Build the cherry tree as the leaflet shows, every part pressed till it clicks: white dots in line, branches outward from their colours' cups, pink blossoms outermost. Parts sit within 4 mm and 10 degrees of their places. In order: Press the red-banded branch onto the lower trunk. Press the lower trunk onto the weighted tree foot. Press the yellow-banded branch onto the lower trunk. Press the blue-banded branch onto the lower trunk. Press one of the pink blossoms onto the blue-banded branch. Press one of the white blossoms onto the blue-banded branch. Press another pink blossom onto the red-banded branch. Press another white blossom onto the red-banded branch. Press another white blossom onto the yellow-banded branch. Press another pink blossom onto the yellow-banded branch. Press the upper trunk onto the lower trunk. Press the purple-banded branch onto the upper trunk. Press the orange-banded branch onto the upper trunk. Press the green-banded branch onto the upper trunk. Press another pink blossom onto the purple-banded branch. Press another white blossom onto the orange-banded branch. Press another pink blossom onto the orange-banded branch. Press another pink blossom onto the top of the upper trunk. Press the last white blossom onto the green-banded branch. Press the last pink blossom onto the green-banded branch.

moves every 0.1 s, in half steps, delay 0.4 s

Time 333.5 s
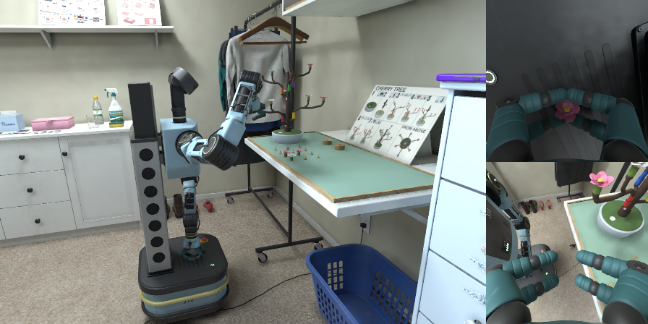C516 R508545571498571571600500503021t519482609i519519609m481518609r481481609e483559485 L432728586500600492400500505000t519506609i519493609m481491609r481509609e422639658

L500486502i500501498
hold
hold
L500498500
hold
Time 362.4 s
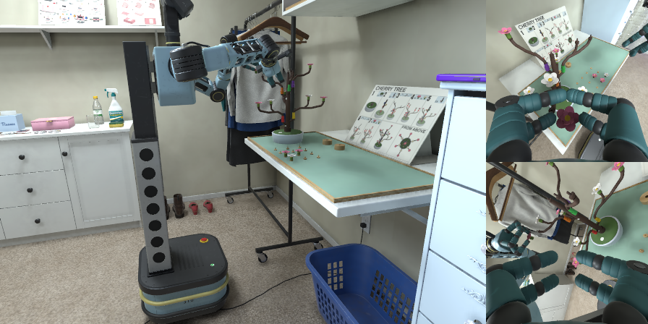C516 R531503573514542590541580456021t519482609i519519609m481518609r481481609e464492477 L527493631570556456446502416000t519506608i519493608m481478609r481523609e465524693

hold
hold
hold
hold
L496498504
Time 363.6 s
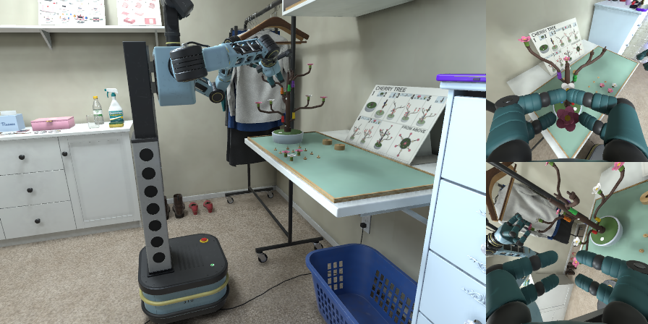C516 R531503573514542590541580456021t519482609i519519609m481518609r481481609e464492477 L532493634574552457449501414000t519506608i519493608m481478609r481523609e463526693

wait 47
L496500502498500498500
L496502502
L496504502498500496500
L496504500498500494500
L496504500
L496504500498500496500
L496504502498500496500
L496502502498500494500
L496502502498500496500
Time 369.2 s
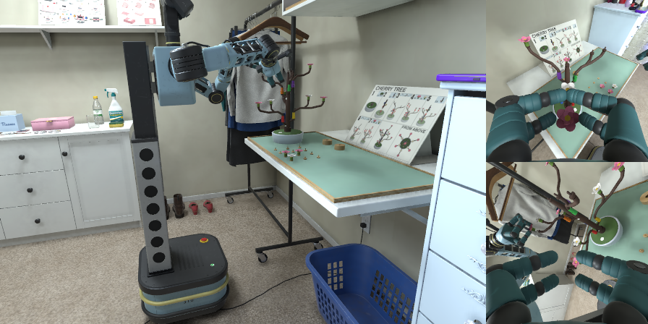C516 R531503573514542590541580456021t519482609i519519609m481518609r481481609e464492477 L531494634575550457449502414000t519506608i519493608m481478609r481523609e461528693

hold
hold
hold
hold
hold
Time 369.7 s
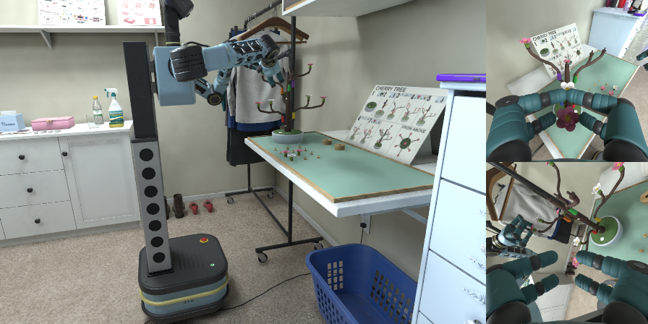C516 R531503573514542590541580456021t519482609i519519609m481518609r481481609e464492477 L531495634577547456449502414000t519506608i519493608m481478609r481523609e460530694

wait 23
L496500502
L496502502498502500500
L498504502
L498506502
hold
L496504502
hold
hold
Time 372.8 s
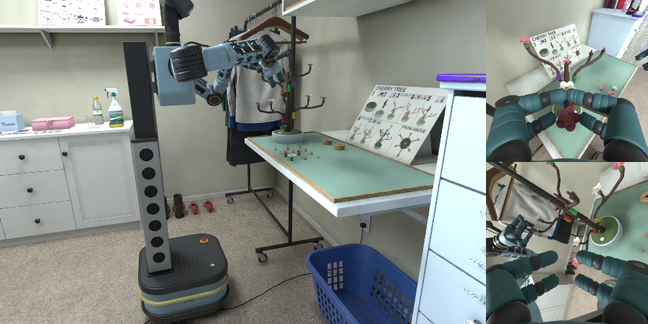C516 R531503573514542590541580456021t519482609i519519609m481518609r481481609e464492477 L531495634576547455449501414000t519506608i519493608m481478609r481523609e459530694

hold
hold
hold
hold
hold
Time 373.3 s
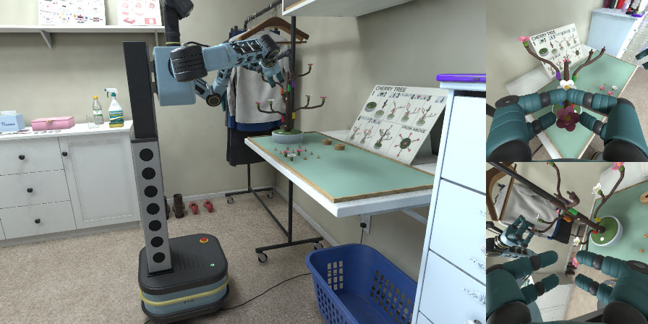C516 R531503573514542590541580456021t519482609i519519609m481518609r481481609e464492477 L531496634576547455449501414000t519506608i519493608m481478609r481523609e458531694

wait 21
Li500501499
Lt500506502i500495501m500500501r500499500
Lt500517503i500485503m500497502r500502502
Lt500518503i500480503m500495502r500504502
Lt500516502m500495502r500504503
Li500491501
Lm500498501r500501501
hold
L494500502
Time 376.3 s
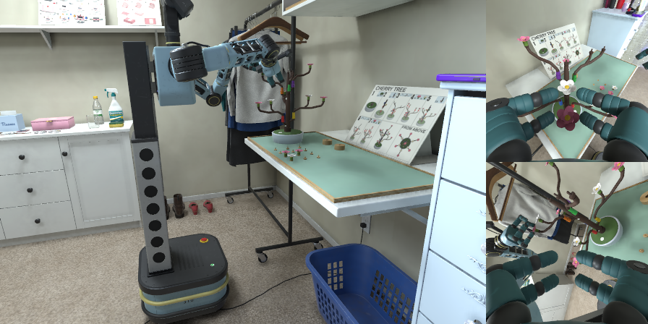C516 R531503573514542590541580456021t519482609i519519609m481518609r481481609e464492477 L531496634576547455449501414031t519523612i519476611m481474611r481526611e458531694

L486502507502500502500
L477506513504498504500
L479510513506498508500
L484512509505498512500
L490514506507498516500
L492514504507498516500
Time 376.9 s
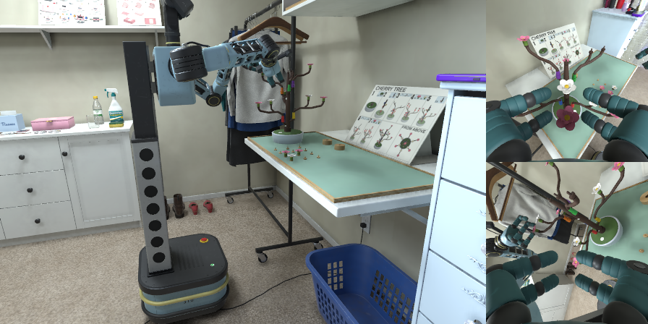C516 R531503573514542590541580456021t519482609i519519609m481518609r481481609e464492477 L530497634576548456449502414038t519527612i519473612m481472612r481527612e458531695

L494514504507498516500
L492512504507500514500
L494508502
hold
hold
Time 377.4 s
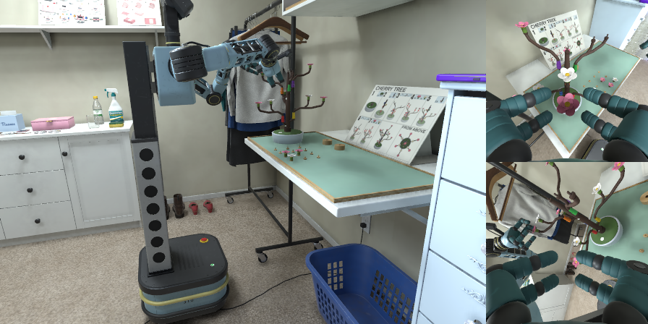C516 R531503573514542590541580456021t519482609i519519609m481518609r481481609e464492477 L527500636572557459450501413038t519527612i519473612m481472612r481527612e459529695

Lt500499499i500501499m500501499r500499499
Lt500491497i500509497m500509497r500491497
hold
Lt500491498i500509498m500509498r500491498
Lm500506499r500494499
Lt500498499i500502499m500502499r500497498
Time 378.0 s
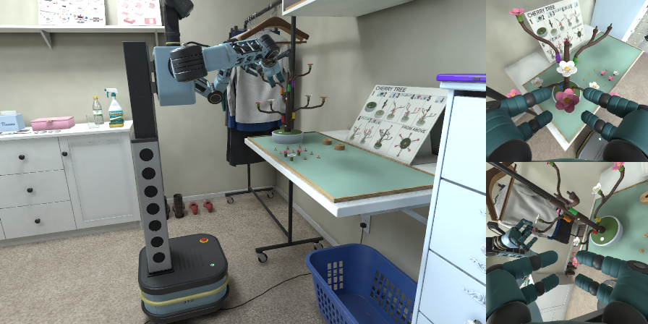C516 R531503573514542590541580456021t519482609i519519609m481518609r481481609e464492477 L527501636569561461450500413034t519525611i519475611m481474611r481526611e460528695

Lt500499500i500501500m500501500r500498500
L496502502t500498499i500502499m500502499r500497499
L496506502t500496498i500505497m500506497r500495497
L496510502t500500501i500501500m500501500r500500501
L496514502t500501501r500501501
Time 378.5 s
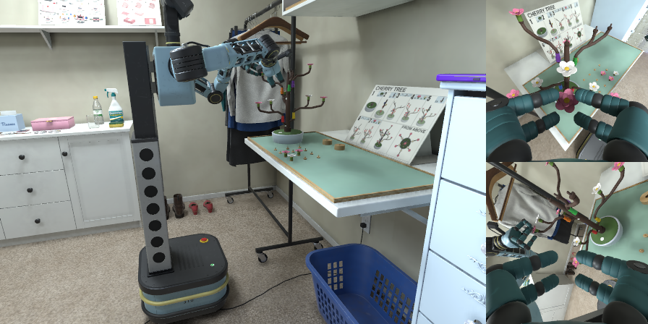C516 R531503573514542590541580456021t519482609i519519609m481518609r481481609e464492477 L527501636569561461450500413017t519517609i519483609m481483609r481517609e460528695

L496518502i500498502
L496522502
L498522502500500502500
hold
L502506502i500499502
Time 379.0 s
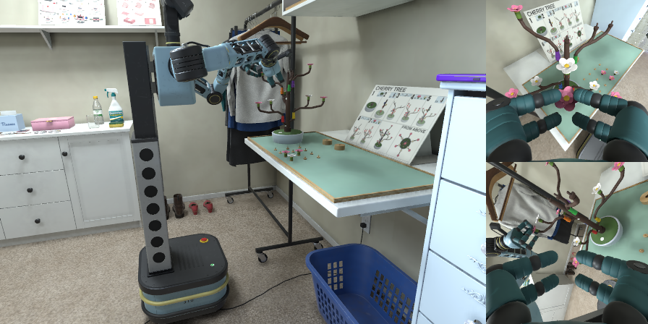C516 R531503573514542590541580456021t519482609i519519609m481518609r481481609e464492477 L527503636569561461450501413014t519515609i519485608m481485608r481515609e459529695

L504490502t500502502i500499503
L510484496
L519484489i500498503
L521488485t500500501i500499501
L521492485t500499500i500500499
